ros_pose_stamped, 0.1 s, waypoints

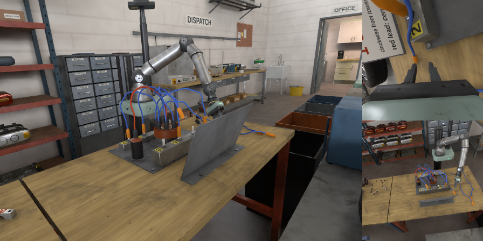R 631 82 68, 51 -28 -81, -80 18 -57, 31. Base. Camera 1258 -888 444, -66 69 -29, 73 68 -5
pose: {position: {x: 0.6311, y: 0.0823, z: 0.0682}, orientation: {x: -0.576, y: 0.758, z: -0.279, w: 0.126}}
gripper: {position: 0.0308}
base: {forward: 0.0000, left: 0.0000, turn_left: 0.000}

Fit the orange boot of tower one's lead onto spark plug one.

pose: {position: {x: 0.6671, y: 0.0781, z: 0.0601}, orientation: {x: -0.547, y: 0.785, z: -0.256, w: 0.141}}
base: {forward: 0.0000, left: -0.0001, turn_left: -0.001}
